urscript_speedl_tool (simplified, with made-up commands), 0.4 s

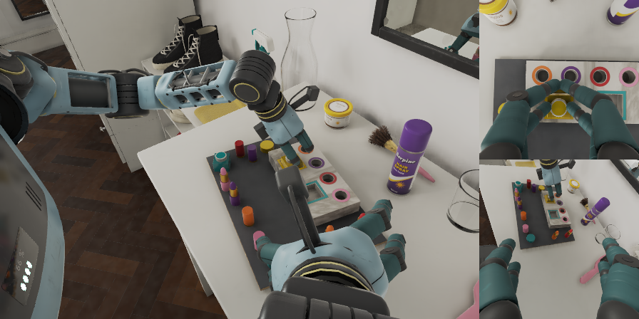R 60 321 199, 17 66 73, 95 -32 6, 112, tips 19 -66 131, 19 66 131, -19 66 131, -19 -66 131. L 75 501 541, 38 91 14, 34 0 -94, 0, tips 19 8 130, 19 -6 130, -19 -18 131, -19 18 131. Camera 572, -7 69 72, 99 10 0

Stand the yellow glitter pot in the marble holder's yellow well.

right: speedl(in_tool([0.000, 0.000, 0.000, 0.00, 0.00, 0.00]), a=5)
right: rq_move(0)
right: set_thumb([0.000, 0.000, 0.000])
right: set_index([0.000, 0.000, 0.000])
right: set_middle([0.000, 0.000, 0.000])
right: set_ring([0.000, 0.000, 0.000])
left: speedl(in_tool([0.018, -0.002, -0.038, 0.02, -0.01, -0.04]), a=5)
left: rq_move(171)
left: set_thumb([0.000, 0.054, 0.005])
left: set_index([0.000, -0.062, 0.006])
left: set_middle([0.000, -0.039, 0.005])
left: set_ring([0.000, 0.040, 0.005])
